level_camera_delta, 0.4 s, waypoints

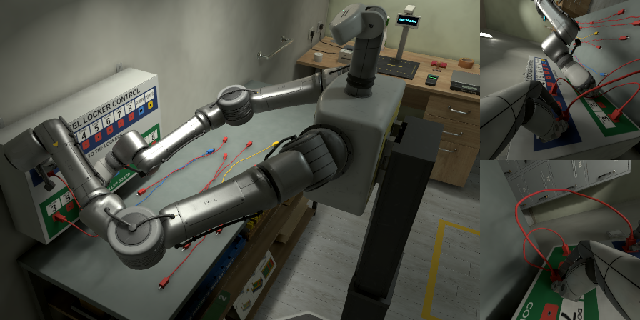R -457 853 1041, -57 78 27, -45 -3 -89, 0, tips 17 39 134, 18 64 135, 7 49 67, -11 46 60. L -507 685 945, -55 77 32, -47 3 -88, 0, tips 17 -41 133, 18 -65 135, 7 -49 67, -11 -47 60. Base. Camera 1028, 2 56 83, 100 -3 0

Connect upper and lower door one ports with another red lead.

R503503498501501500499t505539480i507462479m500500500r500499500 L504502499500499500500t505465481i507537479m500500500r500500500 B501500500
